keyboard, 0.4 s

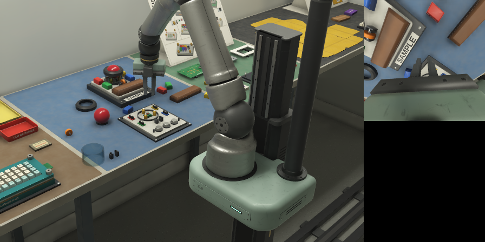R -94 829 1640, 0 100 -1, 100 0 -8, 16. Base. Camera 883, 2 50 87, 100 -3 0

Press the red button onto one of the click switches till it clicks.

> d30 f6 w73 e27
